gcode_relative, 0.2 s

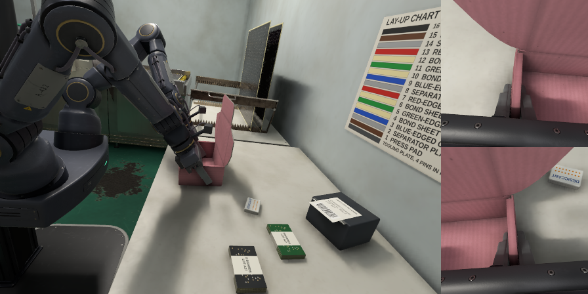R 529 -100 25, 60 3 -80, 5 -100 0, 9. L 521 100 24, 59 3 -80, 5 -100 0, 10. Base. Camera 447 -727 392, 16 91 -37, 98 -11 14

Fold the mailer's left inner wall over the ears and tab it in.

T1 G91 G1 X1.5 Y-1.0 Z3.2 A0.4 B-0.1 C-0.1 S30.3
T2 G91 G1 X0.1 Y-0.1 Z8.1 A0.3 B0.0 C-0.2 S29.6
